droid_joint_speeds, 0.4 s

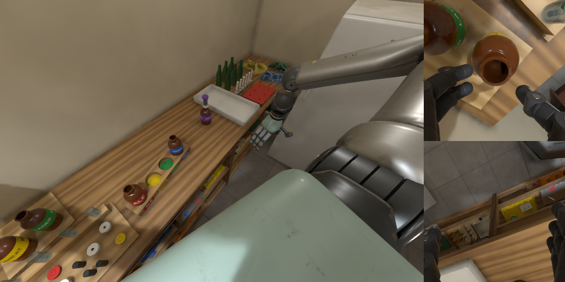R joints -12 111 -14 117 -57 6 29, 361 -502 1098, 0 -1 -100, 0 100 -1, 126, tips 0 -75 145, 23 74 147, 0 74 147, -23 74 147. L joints 91 50 -131 37 -63 32 50, 554 644 1046, 0 0 -100, -83 56 0, 51, tips 0 35 145, 23 -33 146, 0 -34 146, -23 -102 130. Torso joints 935. Base. Camera 119 -39 1655, 52 -32 -79, -52 -85 0

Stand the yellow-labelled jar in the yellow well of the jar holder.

[0.00, 0.00, 0.00, 0.00, 0.00, 0.00, 0.00, 0.00, 0.000, 0.000, 0.000, 0.000, 0.000, 0.000, 0.000, 0.000, 0.000, 0.000, 0.000, 0.000, -0.03, 0.04, 0.05, 0.07, 0.03, -0.06, 0.03, 0.64, 0.000, -0.011, 0.000, 0.000, 0.011, -0.001, 0.000, 0.008, 0.000, 0.000, 0.000, 0.000, 0.000, 0.000, 0.000, 0.000]
